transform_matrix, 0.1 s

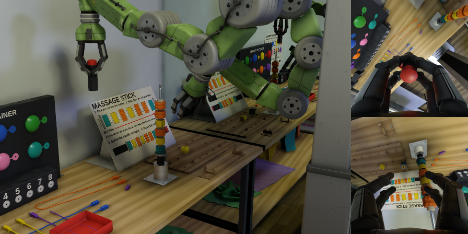R 443 -198 998, 46 -13 -88, 28 96 0, 65, tips 18 -40 147, 18 41 147, -18 40 147, -18 -40 146. L 635 88 1177, 0 0 -100, -84 -54 0, 0, tips 18 7 146, 18 -7 146, -18 -9 146, -18 6 145. Base. Camera -235 1155 1414, 45 -85 -28, -88 -47 0
right matrix: -0.843 0.280 0.460 0.443 0.247 0.960 -0.132 -0.198 -0.478 0.003 -0.878 0.998; gripper: 0.065; thumb: 0.018 -0.040 0.147; index: 0.018 0.041 0.147; middle: -0.018 0.040 0.147; ring: -0.018 -0.040 0.146
left matrix: 0.543 -0.840 0.000 0.635 -0.840 -0.543 -0.004 0.088 0.004 0.002 -1.000 1.177; gripper: 0.000; thumb: 0.018 0.007 0.146; index: 0.018 -0.007 0.146; middle: -0.018 -0.009 0.146; ring: -0.018 0.006 0.145
base: 0.000 0.000 0.000

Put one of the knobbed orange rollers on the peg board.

right matrix: -0.850 0.213 0.481 0.453 0.183 0.977 -0.109 -0.167 -0.493 -0.004 -0.870 1.028; thumb: 0.018 -0.041 0.147; index: 0.018 0.040 0.147; middle: -0.018 0.041 0.147; ring: -0.018 -0.041 0.146
left matrix: 0.543 -0.840 0.001 0.636 -0.840 -0.543 -0.005 0.088 0.004 0.002 -1.000 1.178; thumb: 0.017 -0.002 0.142; index: 0.020 0.008 0.138; middle: -0.016 0.004 0.139; ring: -0.016 -0.008 0.138
